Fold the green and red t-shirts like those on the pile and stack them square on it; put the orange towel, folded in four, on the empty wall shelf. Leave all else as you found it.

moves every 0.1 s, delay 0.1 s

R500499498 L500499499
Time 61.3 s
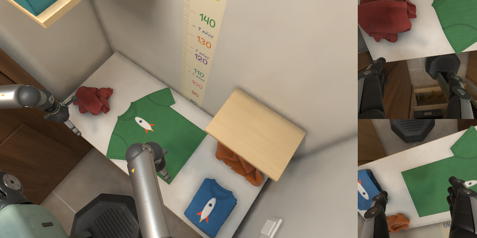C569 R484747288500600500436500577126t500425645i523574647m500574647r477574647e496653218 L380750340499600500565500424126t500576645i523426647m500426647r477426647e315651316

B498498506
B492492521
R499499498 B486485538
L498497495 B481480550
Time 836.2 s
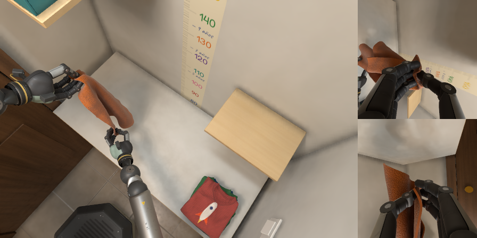C569 R436746325459534584410501456001t500493643i523504644m500512646r477504644e494700196 L425654341550559563536419546003t500508642i523496644m500487647r477495645e317620300

Rt500510495
Rr500499500
hold
hold
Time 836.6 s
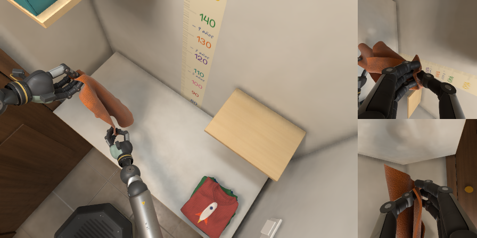C569 R436746325459534584410501456001t500493643i523503644m500512646r477504644e494700196 L425654341550559563536419546003t500508642i523496644m500487647r477495645e317620300

Ri500499500
Rt500511495
hold
hold
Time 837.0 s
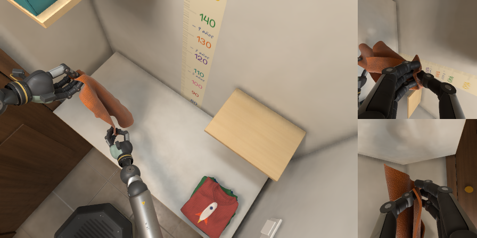C569 R436746325459534584410501456001t500493643i523503644m500512646r477504644e494700196 L425654341550559563536419546003t500508642i523496644m500487647r477495645e317620300

Rm500490497r500498500
hold
Ri500499500
Rt500511495r500499499
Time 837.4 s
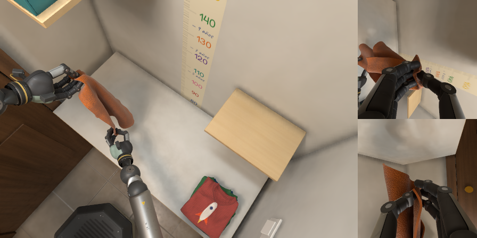C569 R436746325459534584410501456001t500494643i523503644m500512647r477503644e494700196 L425654341550559563536419546003t500508642i523496644m500487647r477495645e317620300

R500498498r500499499
R505496495499500497500 L498501499
R511494492498501494500i500499499m500488496 L497503500
R517490487497502490500t500511494e509478493 L496506500499500500500
R523486482496503486500 L495509501498500499500
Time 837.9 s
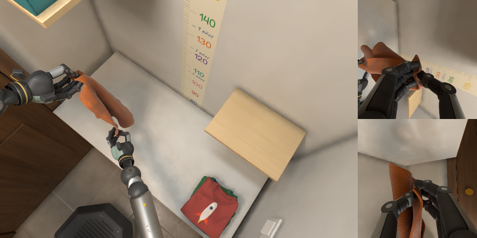C569 R440745323462539584410506457001t500494644i523502644m500513647r477503644e496697195 L424655341550559563536419547003t500508642i523496644m500487647r477495645e316621300

R525484481495503484500i500499500r500499500 L495511501498500499500
R523485481494502485500 L495511500498500500500
R523484483495502485500 L496511500498499500500
R523484483495503484500 L497511500
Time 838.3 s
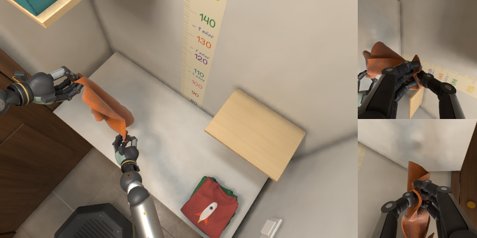C569 R451738315476552582412523459000t500495643i523501644m500513647r477502644e500685189 L422660342550561561536421549003t500508642i523496644m500487647r477495645e314624302

R521483483494503484500 L498512500498500499500
R521482484494503484500e500470498 L498513499
R519483485495502485500e500472499 L497513499498500500500e500506503
R519482485495502485500 L498513499498500500500e501503504
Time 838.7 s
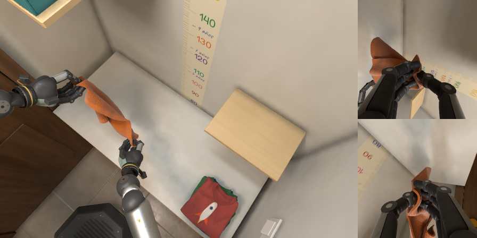C569 R461731308493562578418541460000t500495643i523501644m500513647r477502644e502673186 L422666342550562560535422551003t500508642i523496644m500487647r477495645e313627303

R519481486495503484500 L500513497
R518483486494503484500 L501516497498500500500r500503499
R516481487494503484500 L501516497
R516481488495503485500 L501515497498499499500
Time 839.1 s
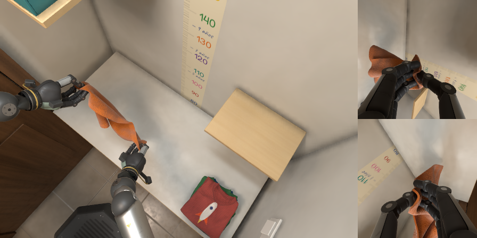C569 R470723301511568573428556459000t500495643i523501644m500513647r477502644e501662186 L422673342550564558535423554003t500508642i523496644m500487647r477495645e313629305

R515482488495503485500 L501514496498499499500
R513482488495503484500 L502515496498500500500
R512482489495503484500 L503515495498500500500
R513481491495503485500 L504516494498500499500
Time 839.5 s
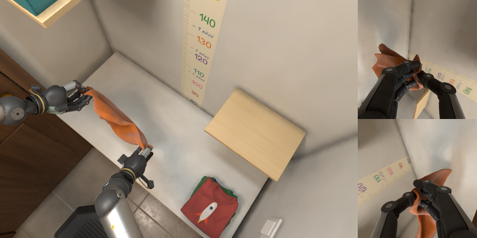C569 R477716296530568567441568457000t500495643i523501644m500513647r477502644e498652189 L423680341550565557534425556003t500508642i523496644m500487647r477495645e314631307

R515478490495503487500 L505518493497500498500
R516474488496502489500 L506521493495499496500e504508504
R517472487497501491500e494479492 L508523491494498495500
R517470487498501493500e492472487 L510525489493498493500
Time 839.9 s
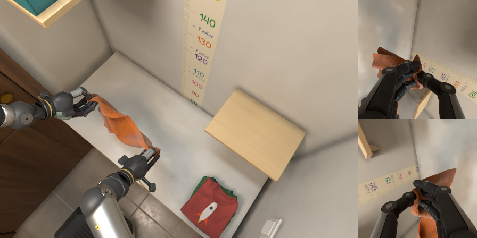C569 R484706292544565562453575454000t500495643i523501644m500513647r477502644e494644191 L426689338552566554530427561003t500508642i523496644m500487647r477495645e315634309

R515470488499501496500e494477485 L511525488491498491500
R513471490499500498500e498486485 L511525489489498490500
R512472492499500498500e499489486 L511524489488497489500i500501500
R511472494499500498500e494483487 L512524488488497488500
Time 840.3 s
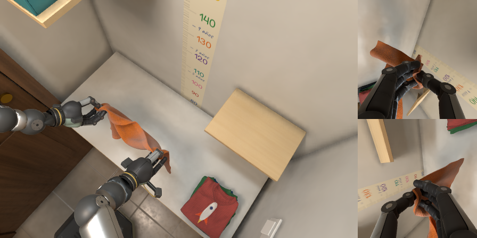C569 R491693288548564560457577453000t500495643i523501644m500513647r477502644e492634183 L431701334559566546519433572003t500508642i523497644m500487647r477495645e316641312

R509473494e492482488 L513524487489497488500
R507471495500500499500 L514523486489497488500i500501500m500512496
R505471496499500498500 L515524484488497488500
R503473498r500499499e492487497 L516523484488497488500
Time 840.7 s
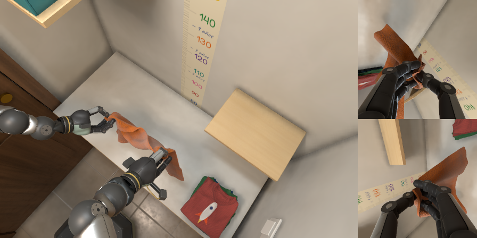C569 R495681286550563559459578452000t500495643i523501644m500513647r477502644e490627178 L438712328569562538504445583003t500507642i523497644m500487647r477495645e316651315

R501474500500500498500e488482496 L517524484489497488500r500504499
R501474500500500498500e488484497 L517523484489497489500
R499474501e490488501 L518523482488497489500
R498474503499500499500 L520522481488497488500i500501500
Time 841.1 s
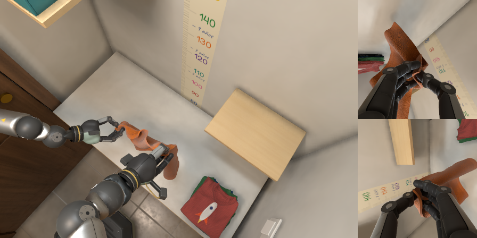C569 R496669286551562559461578451000t500495643i523501644m500513647r477502644e485620175 L446723321577556531491461592003t500507642i523497644m500487647r477496645e318661318

R495476505499500498500 L521520481489497488500
R493477506e486487507 L522520480489497488500
R490478508500499498500e481483507 L522519479489497488500
R488480509e481485510 L522518479489497488500
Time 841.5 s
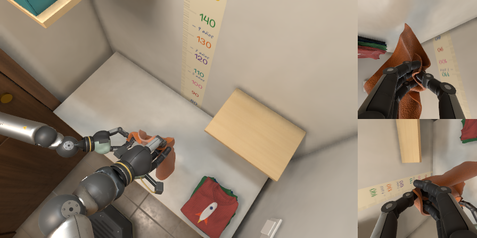C569 R494659289552562558463578450000t500495643i523501644m500513647r477502644e480615177 L456732313585546526481480596003t500507642i523498644m500487648r477496645e324674319

R489484508500500499500 L518514482491498490500
R491488507 L514510486493498493500
R494493504 L508504491496499496500t500493497i500499500m500511496r500501499
L504502495t500499501i500495502m500507498r500497501
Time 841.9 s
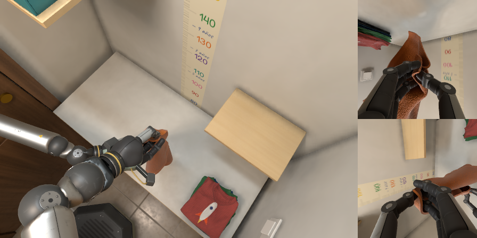C569 R490653293553562558464579450000t500495643i523501644m500513647r477502644e474610181 L464738306589539524476495597003t500507642i523498644m500487648r477497645e331685319

L501500498500500499500t500506503i500490503m500501499r500491502
L500500498i500492503m500503499r500493502
Lt500509502i500491501m500500498r500491501
L500500499t500505501i500498500m500502498r500498500
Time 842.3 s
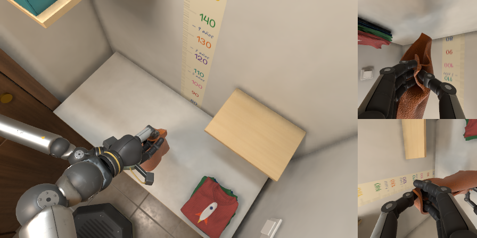C569 R490653293553561558464579450000t500495643i523501644m500513647r477502644e473610181 L465739305590537524476495597007t500512645i523489647m500487647r477490647e332686318

L500500499t500507501i500497500m500498499r500496500
L500500498t500501500i500499500m500499500r500499500
L500500498t500503500i500496500m500495501r500496500
L500500498t500499500i500499500m500499501r500499500
